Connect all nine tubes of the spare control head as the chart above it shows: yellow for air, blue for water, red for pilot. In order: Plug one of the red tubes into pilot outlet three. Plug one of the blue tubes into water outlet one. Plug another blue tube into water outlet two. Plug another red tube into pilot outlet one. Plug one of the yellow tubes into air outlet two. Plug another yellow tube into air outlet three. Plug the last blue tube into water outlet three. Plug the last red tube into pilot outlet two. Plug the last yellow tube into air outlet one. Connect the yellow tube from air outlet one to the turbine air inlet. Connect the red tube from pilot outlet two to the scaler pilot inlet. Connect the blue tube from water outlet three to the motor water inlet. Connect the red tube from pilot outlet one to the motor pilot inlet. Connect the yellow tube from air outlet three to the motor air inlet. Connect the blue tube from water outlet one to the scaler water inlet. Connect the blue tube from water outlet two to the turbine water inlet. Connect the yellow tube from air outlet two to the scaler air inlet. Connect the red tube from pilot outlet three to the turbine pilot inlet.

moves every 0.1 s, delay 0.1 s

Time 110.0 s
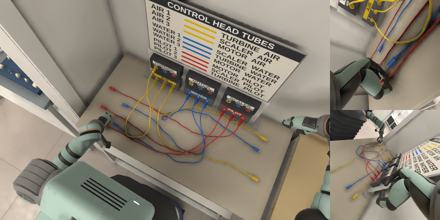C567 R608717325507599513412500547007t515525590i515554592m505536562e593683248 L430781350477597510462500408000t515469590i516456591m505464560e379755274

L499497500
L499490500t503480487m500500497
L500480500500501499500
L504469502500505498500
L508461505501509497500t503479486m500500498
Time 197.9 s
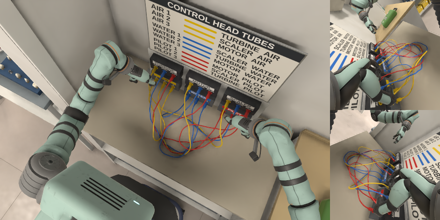C567 R562724325510599511428500569027t513512591i513567591m505537562e595697238 L476724370503599514402500520028t513488590i513432592m505463562e413731339

R501499493 L493499498500499500500
R501499496 L496499498
hold
hold
hold
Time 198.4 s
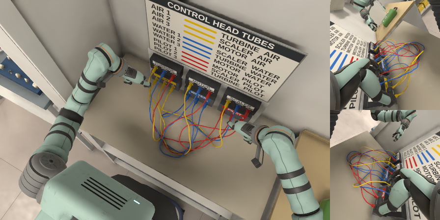C567 R563724322510599511429500570028t513512591i513567591m505537562e596696234 L472724369503599514402500518028t513489591i513432592m505463562e409732338

hold
R499498498
hold
hold
hold
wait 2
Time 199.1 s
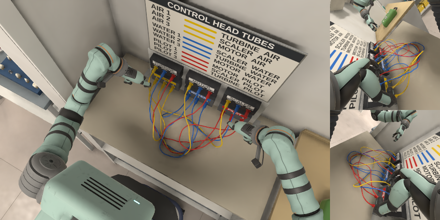C567 R563724322510599511429500570028t513512591i513567591m505537562e596696234 L472724369503599514402500518028t513489591i513432592m505463562e409731338

hold
hold
hold
hold
